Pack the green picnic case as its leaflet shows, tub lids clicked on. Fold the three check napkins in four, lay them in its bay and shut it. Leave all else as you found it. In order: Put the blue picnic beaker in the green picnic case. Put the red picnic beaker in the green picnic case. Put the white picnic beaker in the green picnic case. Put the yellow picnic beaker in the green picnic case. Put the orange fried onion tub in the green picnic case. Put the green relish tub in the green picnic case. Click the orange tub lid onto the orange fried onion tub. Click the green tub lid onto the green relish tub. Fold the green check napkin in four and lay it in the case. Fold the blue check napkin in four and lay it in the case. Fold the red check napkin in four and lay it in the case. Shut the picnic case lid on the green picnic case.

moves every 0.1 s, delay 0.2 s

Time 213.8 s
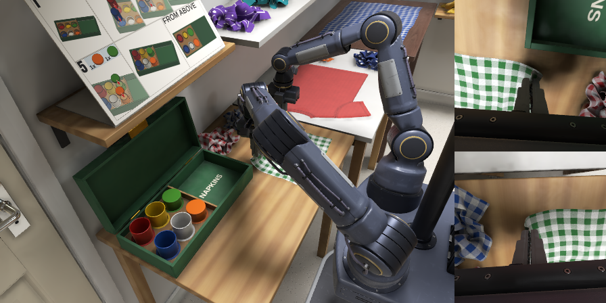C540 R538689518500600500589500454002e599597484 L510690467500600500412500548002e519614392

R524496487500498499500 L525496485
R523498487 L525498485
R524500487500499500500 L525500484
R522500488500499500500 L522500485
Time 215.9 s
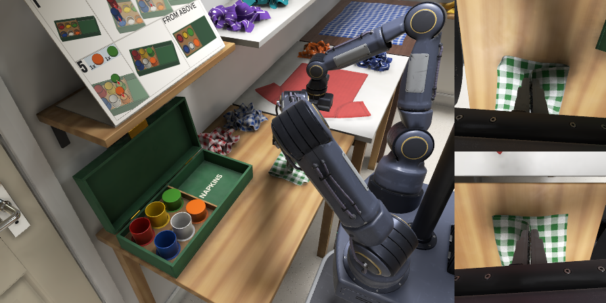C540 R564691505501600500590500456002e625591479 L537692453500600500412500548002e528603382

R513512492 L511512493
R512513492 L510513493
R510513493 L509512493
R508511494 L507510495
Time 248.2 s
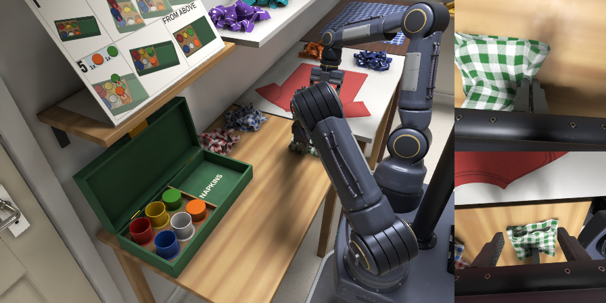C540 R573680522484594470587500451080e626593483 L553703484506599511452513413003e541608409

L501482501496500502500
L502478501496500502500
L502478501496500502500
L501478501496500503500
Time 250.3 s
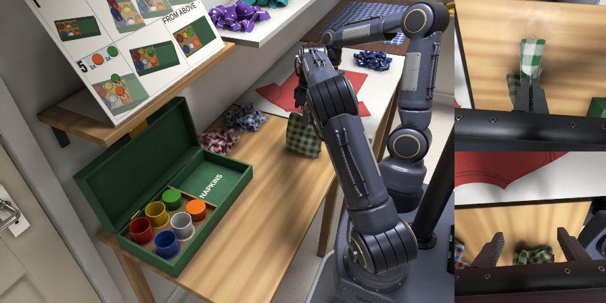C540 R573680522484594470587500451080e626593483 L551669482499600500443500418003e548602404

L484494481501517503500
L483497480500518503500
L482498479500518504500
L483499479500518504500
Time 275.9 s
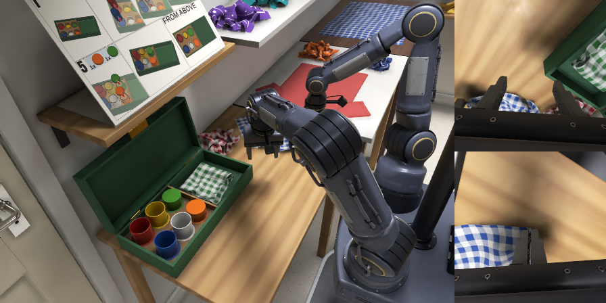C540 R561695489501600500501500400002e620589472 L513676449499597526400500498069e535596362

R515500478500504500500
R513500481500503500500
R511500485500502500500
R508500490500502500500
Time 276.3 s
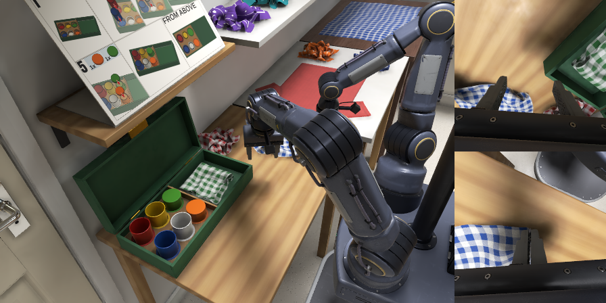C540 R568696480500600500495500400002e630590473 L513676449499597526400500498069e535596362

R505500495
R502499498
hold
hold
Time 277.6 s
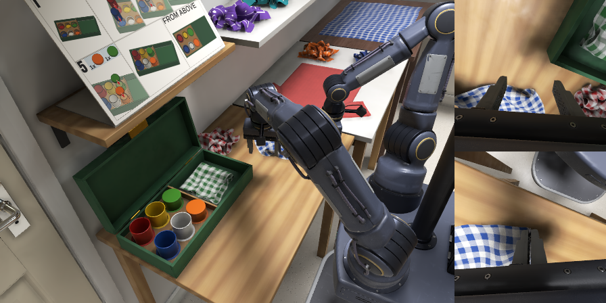C540 R571696477500600500493500400002e634591474 L515680458502598519403498524069e529600373

L504506518496515502500
L504506518496515502500
L504507518496515502500
L504507519496516503500
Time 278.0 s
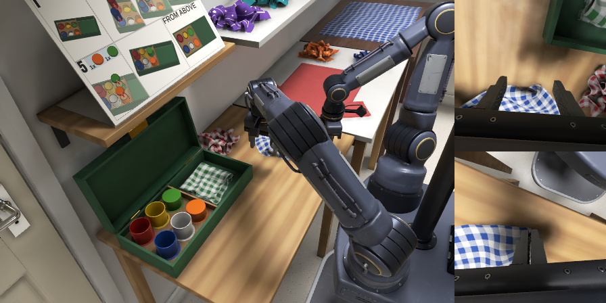C540 R571696477500600500493500400002e634591475 L516683466503599511411497546069e526605384

L503507518496516503500
L503505516496514502500
L502505513497512502500
L502504510498509501500
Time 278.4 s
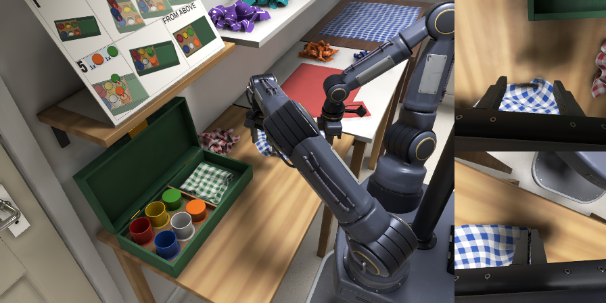C540 R571696477500600500493500400002e634591475 L517686474501600505424498565069e525611395

L502502507498506501500
hold
hold
L500500499501500500500
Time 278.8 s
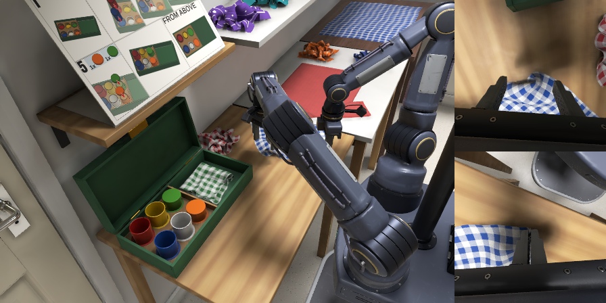C540 R571696477500600500493500400002e634591475 L517687479500600500433500574069e525615402

L500500499
hold
R500498499 L500498498500500500503
R497493499500499500500 L499496493501499498500
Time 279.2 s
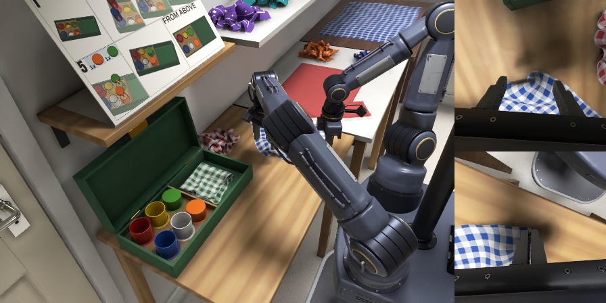C540 R571696477500600500493500400002e634591475 L517688479500600500434500575069e525615402

R494486499500498500500 L498494487503497497505
R491478500500498500500 L497490480505495495500
R489472500500497500500 L497488476507494493507
R487469500500497500500 L496486473507493492500
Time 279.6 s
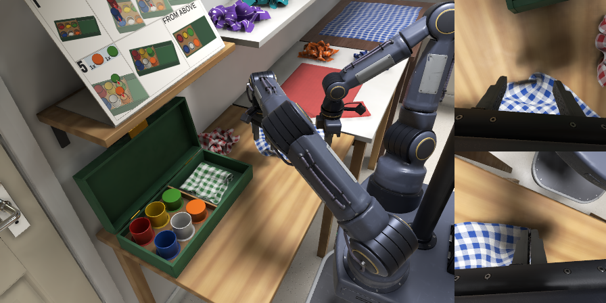C540 R569692477500600500495500400002e635591475 L517686476503600503432500573074e523612396

R487469500500496500500 L496487472507493492503
R489470500501496500500 L497487473507493493500
R490470500501496500500 L497487474507494493500
R490469499500496500500 L498489480506495494500
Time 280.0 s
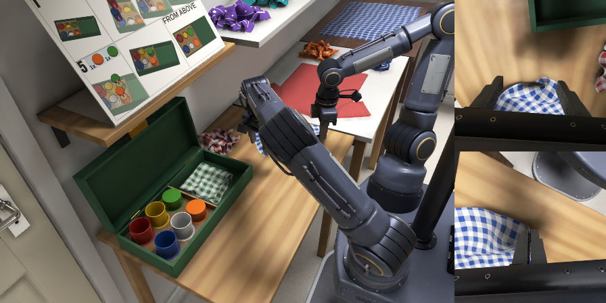C540 R565681477500600499499499400002e636591475 L516682466511599513426500567080e522608383

R491469498500496500500 L499493486505497495504
R492468498500496500500 L500494490505498496500
R493468497500496500500 L500494491505498496500
R493468497500495500500 L500494490504497496500
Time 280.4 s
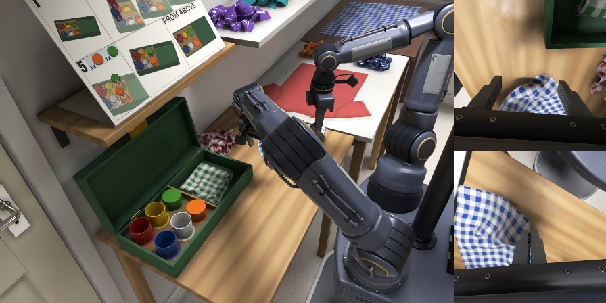C540 R560669477500600500505500400002e636591475 L515678458518596523421500562084e522605370

R494469496500495500500 L500494490504498496504
R494468497500495500500 L501494490505498496500
R494468497500495500500 L501494490505498496500
R494471497500496500500 L500495491504498497500
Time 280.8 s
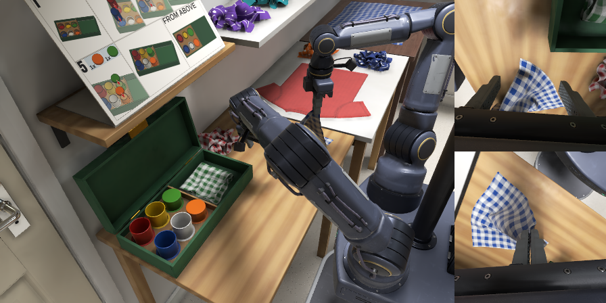C540 R557655476500600500512500401002e635591475 L515675454522593530419500559088e523603363

R495475497500497500500 L500495492504498497500
R496482498500497500500 L501497494503498498500
R498487498 L501497496502499499503
R500493499 L501498498501500499500
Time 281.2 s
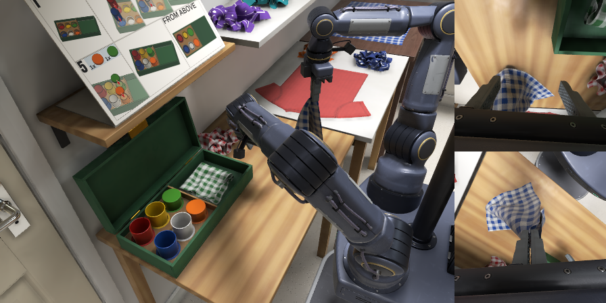C540 R555643475500600500517500402002e633590474 L515673451525589537418500557088e525602357

hold
hold
hold
hold
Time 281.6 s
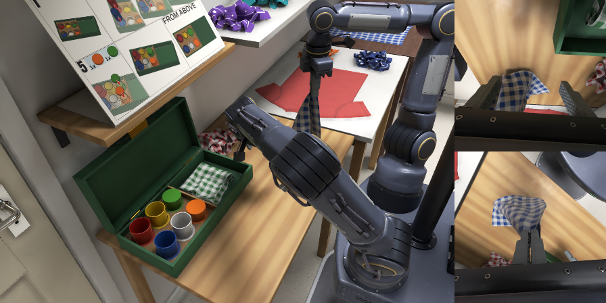C540 R554640474500600500519500402002e632590473 L515673450526588539417500556091e526602355

hold
hold
hold
hold
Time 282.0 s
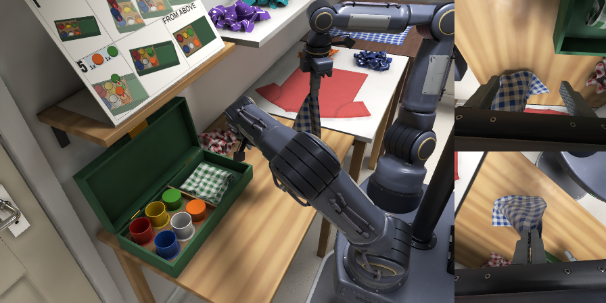C540 R554640474500600500519500402002e632590473 L515673450526588539417500556091e526602355

R501499500
hold
hold
hold
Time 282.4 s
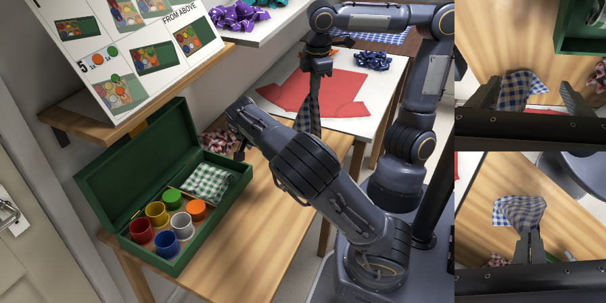C540 R554640474500600500519500402002e632590473 L515673450526588539417500556091e526602355

hold
hold
hold
hold
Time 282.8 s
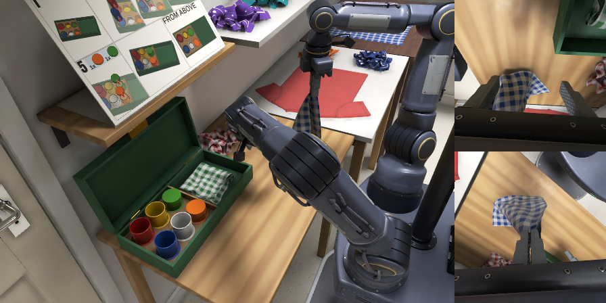C540 R554640474500600500519500402002e632590473 L515673450526588539417500556091e526602355

hold
hold
hold
hold
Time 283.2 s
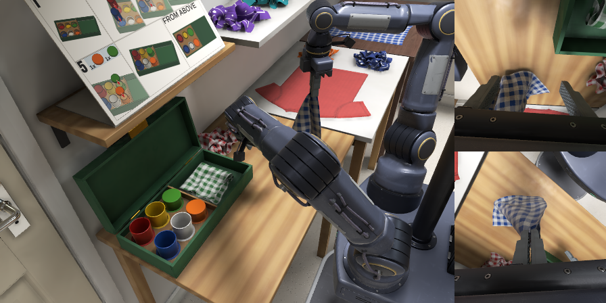C540 R554640474500600500519500402002e632590473 L515673450526588539417500556091e526602355

hold
hold
hold
hold
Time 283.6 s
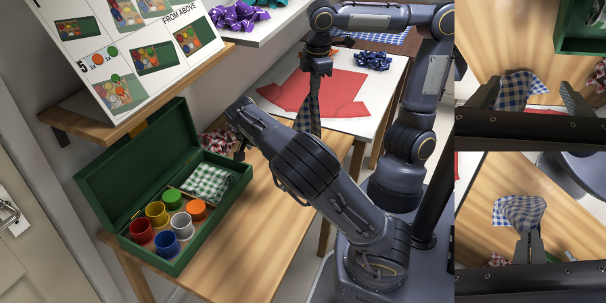C540 R554640474500600500519500402002e632590473 L515673450526588539417500556091e526602355

hold
hold
hold
hold
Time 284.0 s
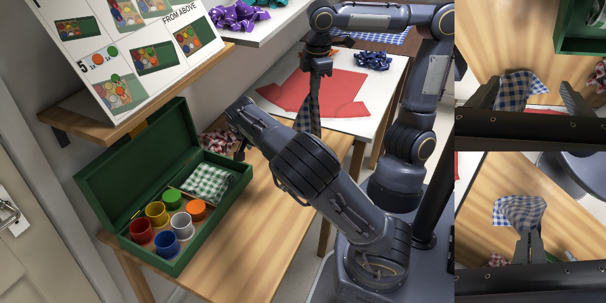C540 R554640474500600500519500402002e632590473 L515673450526588539417500556091e526602355

hold
hold
hold
hold
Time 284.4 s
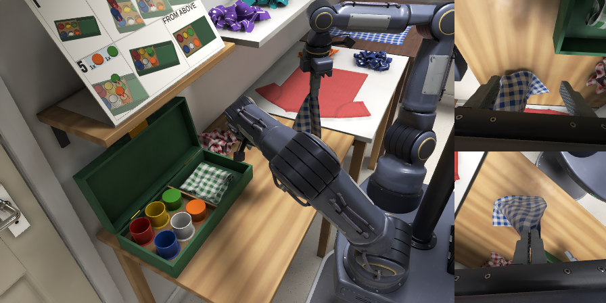C540 R554640474500600500519500402002e632590473 L515673450526588539417500556091e526602355

hold
R503499495502496502500 L502499498
R505499491503493504500 L504499496
R508498486505490507500 L505498493
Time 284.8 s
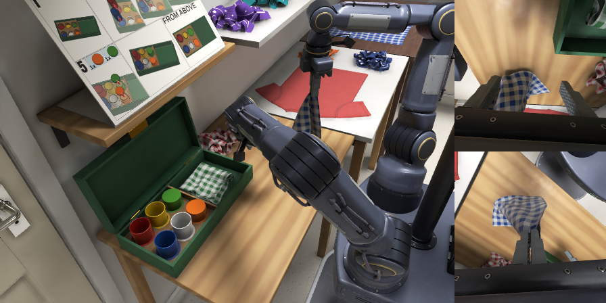C540 R554640474500600500519500402002e632590473 L515673450526588539417500556091e526602355

R509497484506488508500 L506498492
R508497485507486509500 L507498491
R503499491507486509500 L507498492
R497502502507488508500 L507498492499500501500
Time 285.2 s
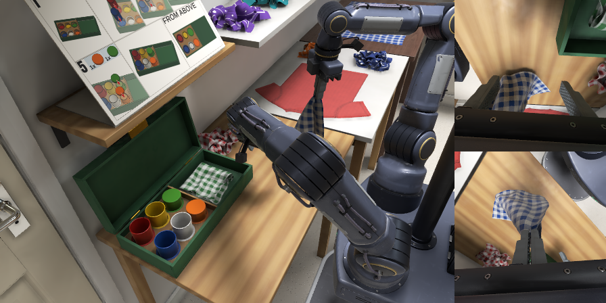C540 R557640470491599506532508406002e639592476 L517672448526588539417500556091e527601353

R491504514507490507500 L508499493
R487505522506491506500 L507499494499500501500
R484506526506492506500 L507500495499500501500
R484507525506493505500 L507499496499500501500
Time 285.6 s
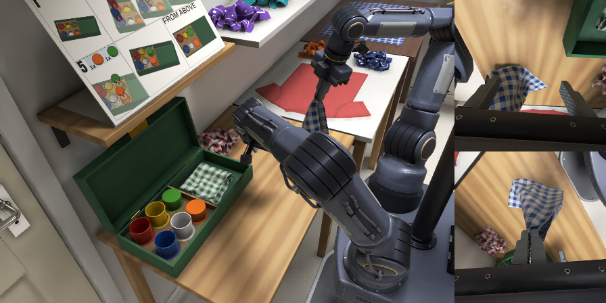C540 R556640470478597512546521414002e644594479 L520672445526589538417500556091e531599351

R485509525506494505500 L507499496499500501500
R486511524505494504500 L506499495499500501500
R487513524503495502500 L506500495499500501500
R488516522503496501500 L507500496
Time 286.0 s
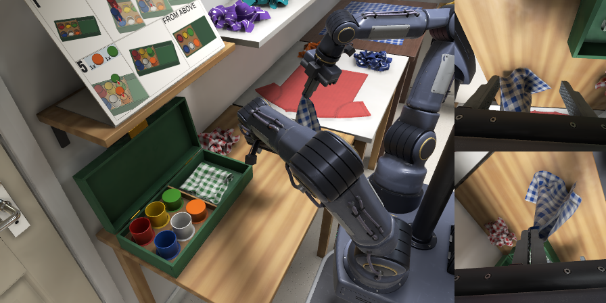C540 R548644480469594517553532421002e644594479 L522672443524590537417500556091e533598350

R488518521503496501500 L507500496
R489518520503496501500 L507499496499500500500
R489518520502496500500 L506499495499500501500
R489518520502496501500 L506500495499500501500
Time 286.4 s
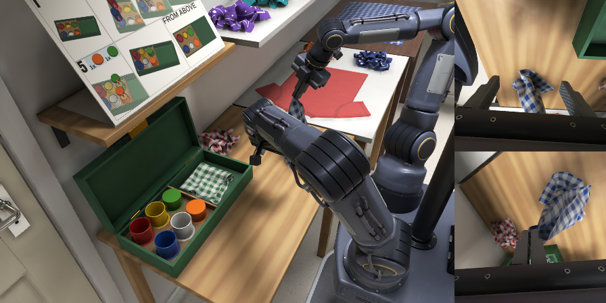C540 R542650490466592519557536426002e641593477 L525672442524590536417500556091e535597349

R489518521503495501500 L507500496
R489519521503495501500 L507499496499500500500
R490519519502496500500e478495492 L506499497
R490521518501496499500 L506500497499500501500
